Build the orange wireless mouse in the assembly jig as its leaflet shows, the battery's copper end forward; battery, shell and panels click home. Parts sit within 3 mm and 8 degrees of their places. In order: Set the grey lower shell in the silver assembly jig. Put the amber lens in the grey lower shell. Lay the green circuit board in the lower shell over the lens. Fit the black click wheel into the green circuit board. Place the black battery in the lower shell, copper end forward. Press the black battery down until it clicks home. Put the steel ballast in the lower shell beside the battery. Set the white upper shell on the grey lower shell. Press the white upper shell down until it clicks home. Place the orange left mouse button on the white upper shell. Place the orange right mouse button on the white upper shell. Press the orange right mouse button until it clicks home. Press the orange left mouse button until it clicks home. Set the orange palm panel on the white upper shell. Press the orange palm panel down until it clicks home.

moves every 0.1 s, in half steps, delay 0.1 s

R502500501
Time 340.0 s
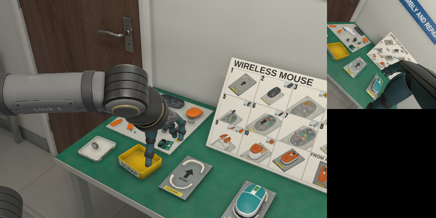C534 R498611389500600500557500582080t513490603i518589604m503590605e408574367

B504502500
B514508500
B529516501
B542524501
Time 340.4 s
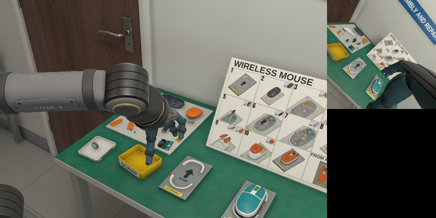C534 R499611391500600501557500582080t513490603i518589604m503590605e409574369

B550529501
B552530501
B549528502
B541524501
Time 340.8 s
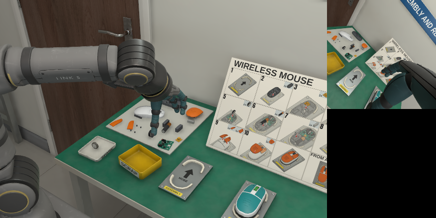C534 R501611418500600500557500582080t513490603i518589604m503590605e411574395

B530517501
B515509500
hold
hold
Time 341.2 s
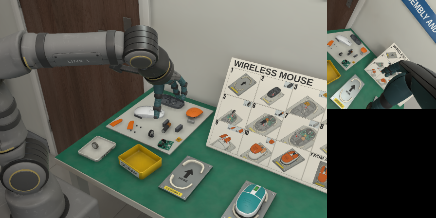C534 R502611428500600500557500582080t513490603i518589604m503590605e412574405

hold
hold
R503508521500496500500
R505518542500492500500
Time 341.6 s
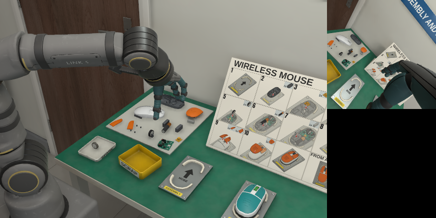C534 R501611427500600500557500582080t513490603i518589604m503590605e412574404

R510530572500486500500
R511540594500482500500
R513548613500478500500
R513552624500476500500
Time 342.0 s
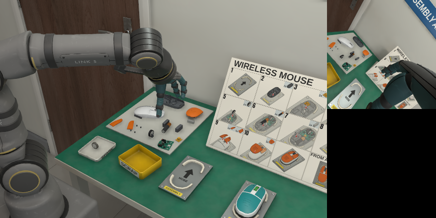C534 R503615437500600500551500586080t513490603i518589604m503590605e414574405

R513554632500474500500
R513556634500474500500
R515556635500474500500
R515558635500474500500
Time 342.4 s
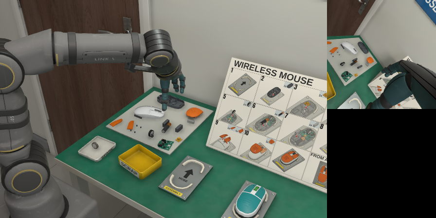C534 R505624458500600499538501592080t513490603i518589604m503590605e423574410

R515556635500474500500
R513556634503474499500
R513556634503474499500
R513556632503474499500
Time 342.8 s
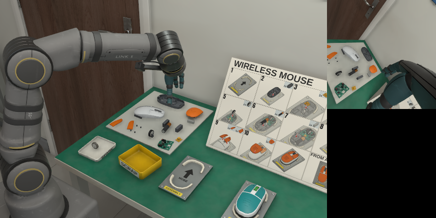C534 R506632475500600499527501596080t513490603i518589604m503590605e431576415

R513554624501476498500
R512550614500478500500
R508540595500482500500
R508530573500486500500
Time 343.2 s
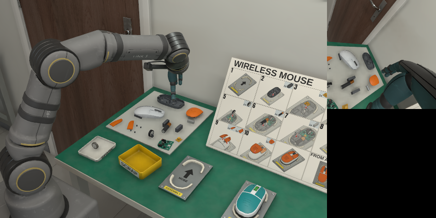C534 R508640495500600499514501599080t513490603i518589604m503590605e444583426

R505518547
hold
R500504510
hold
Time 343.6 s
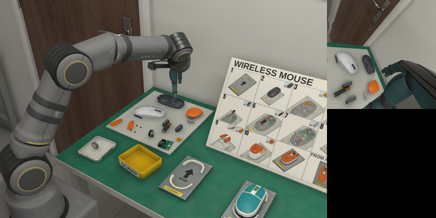C534 R509643501500600499510501599080t513490603i518589604m503590605e447585429

hold
hold
R498512521500506500500t500502501i500498501m500497500
R497526544500514500500t500505501i500495501m500495500
R492546577500524500500m500495500
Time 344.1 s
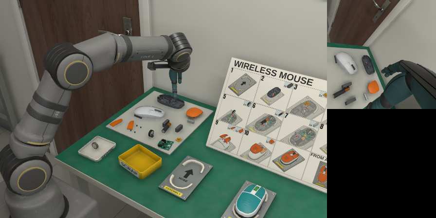C534 R509643502500600500511500599080t513491604i518588605m503588605e447585430

R491560600501532498500t500505500i500495500m500495500
R485572618501538498500t500506501i500497501m500498500
R485580630501542498500t500520502i500488502m500494501
R483582636503544499500t500501500i500499500m500498500
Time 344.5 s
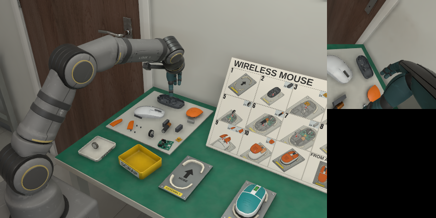C534 R507654519500600499529501596069t513500605i518581606m503583605e447591440

R485582637501544498500m500499500
R485580632501542498500
R487574624501538498500t500495499
R486564604501532498500
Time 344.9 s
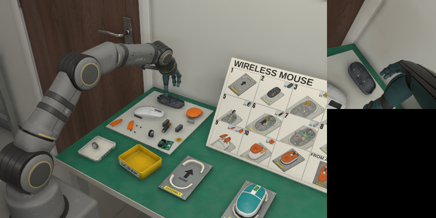C534 R505666538499600499549501587070t513498605i518581606m503581605e446604455

R488550581501526498500
R491532552
hold
hold
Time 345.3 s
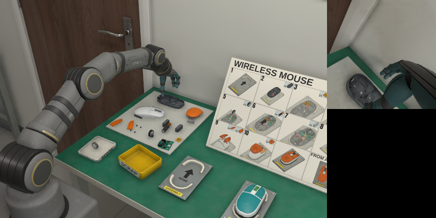C534 R503672549500600499558500581071t513497604i518581605m503581605e445616462

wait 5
R501498498
hold
hold
R502516497
R501534496
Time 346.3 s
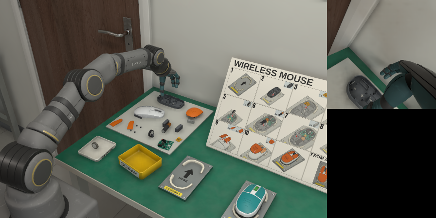C534 R503672549500600500559500581071t513497604i518581605m503581605e445617463

R501546496502502501500
R499546497
R501542498
R500536500500500500500
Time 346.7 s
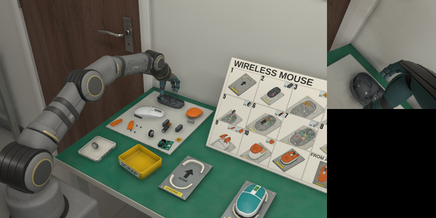C534 R503678549500600500559500581071t513497604i518581605m503581605e445618463

R501526498
hold
R501506498
Rt500504500i500498500m500498500
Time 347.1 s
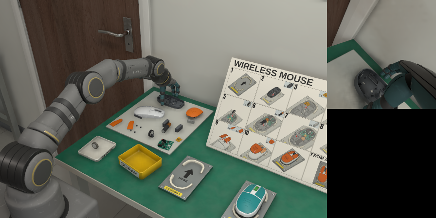C534 R503682549500600500559500581071t513497604i518581605m503581605e445619463

Rt500506500i500496500m500495500
Ri500496500
Rt500505500i500496500m500495500
Rt500505500i500496500m500495500
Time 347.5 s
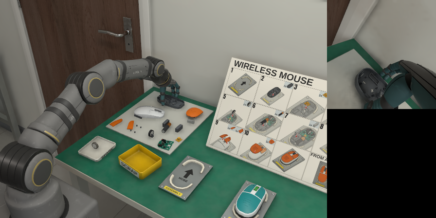C534 R503682549500600500559500581063t513502604i518578605m504578605e445619463

Rt500505500i500496500m500495500
Rt500505500i500496500m500495500
Rt499500500i500495500m500500499
Rt500503500i500499500m500499500
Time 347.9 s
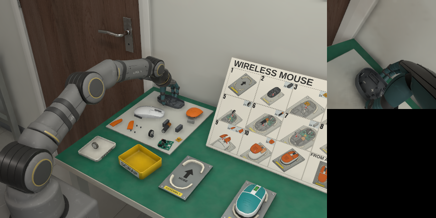C534 R503682549500600500559500581055t513506604i518574605m504573605e445619463

Rt500507500i500497500m500498500
Rt501509500
Ri500496500m500497500
hold
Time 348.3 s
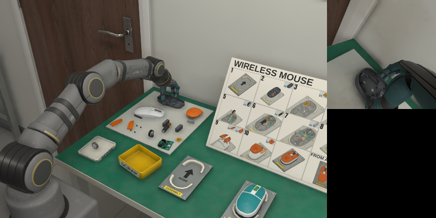C534 R503682549500600500559500581054t513507604i518573605m504573605e445619463

hold
R500478500
R501454498
R501432496500498500500
R501424484500494500500
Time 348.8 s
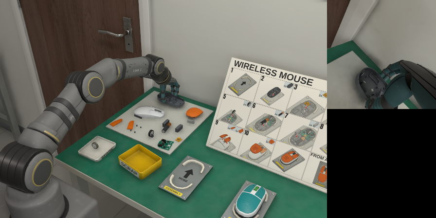C534 R503678549500600500559500581054t513507604i518573605m504573605e445617463

R507436454500482500500
R509454419500466500500
R511476384500452500500
R509490361500440500500
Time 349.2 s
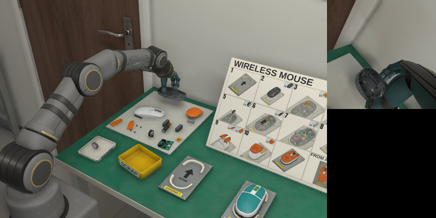C534 R504670542500600500551500586054t513507604i518573605m504573605e445610459

R508498349500434500500
R509500344500430500500
R510500343500430500500
R511500341499428502500
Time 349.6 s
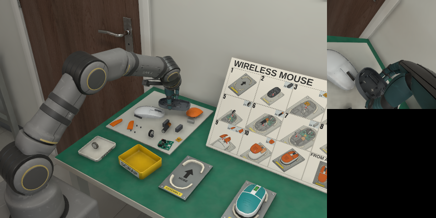C534 R506670517500600500517500599054t513507604i518573605m504573605e454595438

R512502339501428503500e532482413
R513502338501428503500e528490423
R513504338501430503500
R513504338501430503500
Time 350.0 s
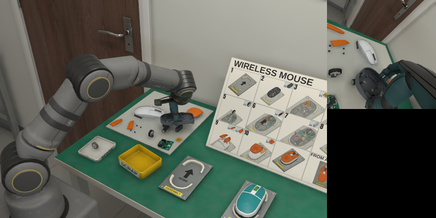C534 R508670494500600500481500598054t513507604i518573605m504573605e458592426

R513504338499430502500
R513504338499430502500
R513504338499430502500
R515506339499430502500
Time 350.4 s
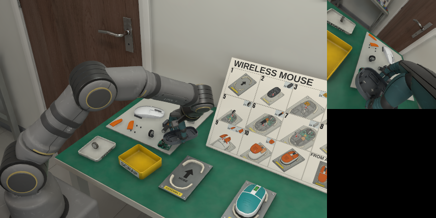C534 R510671470500600500448500585054t513507604i518573605m504573605e462593417

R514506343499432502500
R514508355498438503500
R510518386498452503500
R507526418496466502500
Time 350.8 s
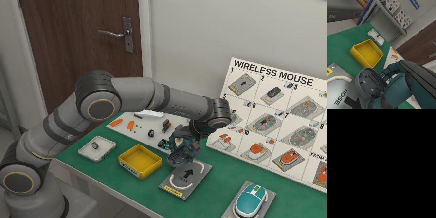C534 R512672451500600500425500566054t513507604i518573605m504573605e464595413

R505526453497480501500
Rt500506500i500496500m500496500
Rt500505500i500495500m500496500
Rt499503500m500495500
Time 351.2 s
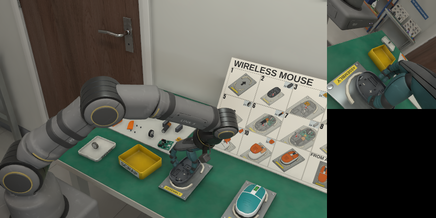C534 R512675443500600499418500557040t513515604i518568605m504569605e467598411

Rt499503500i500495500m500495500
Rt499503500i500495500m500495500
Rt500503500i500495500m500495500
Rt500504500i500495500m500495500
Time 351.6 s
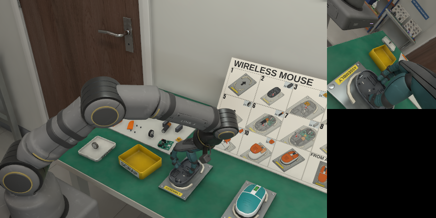C534 R512675443500600499418500557032t513518604i518563605m504564605e467598411

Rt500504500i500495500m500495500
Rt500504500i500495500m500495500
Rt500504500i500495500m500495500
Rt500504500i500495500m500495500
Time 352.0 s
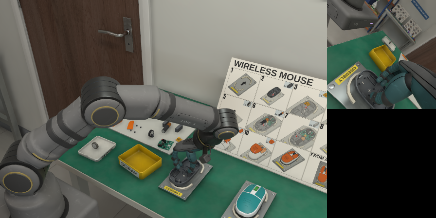C534 R512675443500600499418500557021t513522605i518556605m504557605e467598411

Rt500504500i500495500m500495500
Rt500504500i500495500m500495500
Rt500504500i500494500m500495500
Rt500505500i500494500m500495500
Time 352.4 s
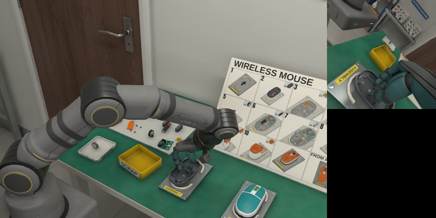C534 R512675443500600499418500557011t513527605i518550606m504551606e467598411

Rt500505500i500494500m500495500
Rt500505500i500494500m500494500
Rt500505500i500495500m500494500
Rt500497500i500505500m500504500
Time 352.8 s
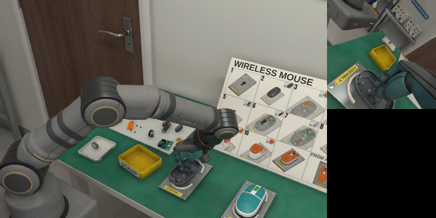C534 R512675443500600499418500557001t513532605i518545606m504546606e467598411

R500498500502500501500t500490500i500513500m500512500
R500498500502502504500t500484500i500520501m500518500
R502496501t500481500i500520500m500519500
R502496501504502505500t500480500i500519499m500519500
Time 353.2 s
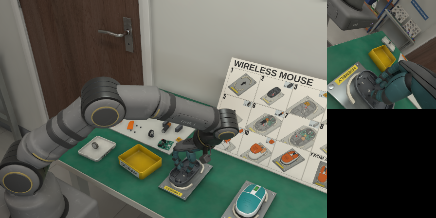C534 R512675443499600500418499557023t513522605i518558607m504557606e467598411

R502496501504502505500t500480500i500518499m500519500
R502496501504502505500t500483499i500516499m500516499
R500496500503504507500
hold
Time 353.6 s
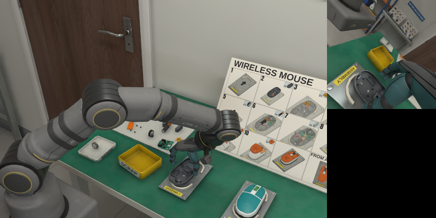C534 R512674443496600502419496558069t513499605i518580605m504580605e468599410

R502496501503504507500t500498500i500501500
hold
R503496499504502505500
R500496500504502505500
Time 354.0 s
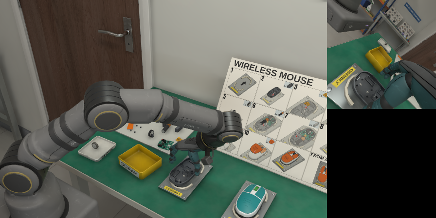C534 R513674443493600503420493560072t513497604i518582605m504582605e469600410

R500496500504502505500
R502496501504502505500
R502496501504502505500
R502496501504502505500
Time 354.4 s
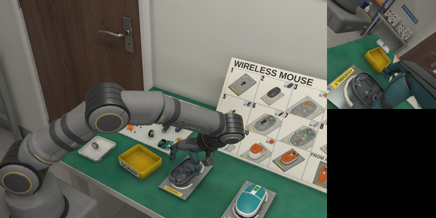C534 R513674443491599505421490560072t513497604i518582605m504582605e469601409

R502496501504504505500
R500496500504504505500
R501498498504504505500
R501498498503502507500
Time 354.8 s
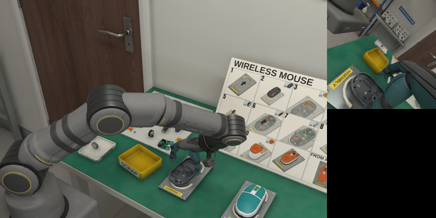C534 R513673443488599507422486561072t513497604i518582605m504582605e470602409

R502498501503502507500
R502496501
hold
hold
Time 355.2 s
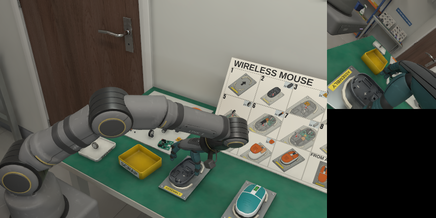C534 R513673443486599509423483562072t513497604i518581605m504582605e471603408

hold
hold
hold
R499500502
hold
R498500503
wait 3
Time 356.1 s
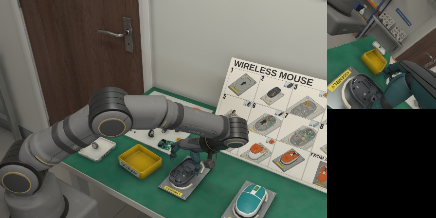C534 R513673443485599509423483562072t513497604i518581605m504582605e471603408

hold
R499512502
R498526503
R495534504498500499500
R495534504
R495532504
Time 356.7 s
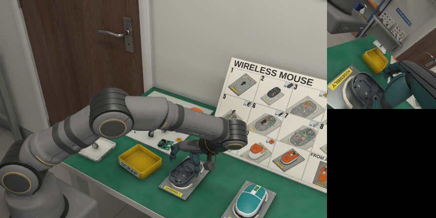C534 R512675444486599509423483562072t513497604i518581605m504582605e471604409

R496528502
R497520501
R499512502
hold
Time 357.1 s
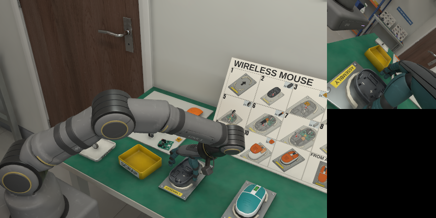C534 R512680444486599508423484562072t513497604i518581605m504582605e472605409

Rt500503500i500497500m500497500
R500500500t500505500i500495500m500494500
Rt500505500
Rt500505500i500495500m500495500
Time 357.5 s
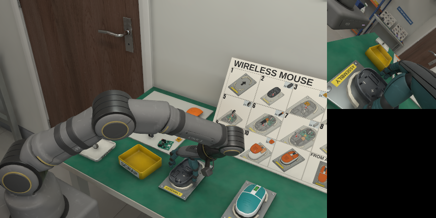C534 R512680444486599508423484562067t513499605i518579605m504579605e472605409

Rt500505500i500495500m500495500
Rt500505500i500495500m500495500
Rt500505500i500495500m500495500
Rt499500500i500499500m500495500
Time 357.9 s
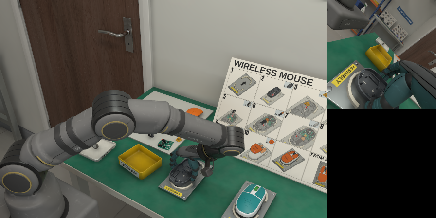C534 R512680444486599508423484562056t513504605i518573605m504573605e472605409

Rt500503500i500498500m500499500
Rt500508500i500496500m500499500
Rt501512500i500494500
Rm500498500
Ri500493500m500496500
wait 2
R500492500498500499500
R502486501497498498500
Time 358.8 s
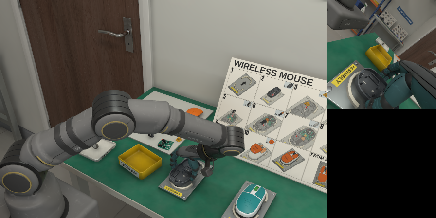C534 R512680444486599508423484562053t513506605i518572605m504572605e472605409

R503484499496498495500
R503488499495496489500
R504494498495496487500
R504496498495494487500
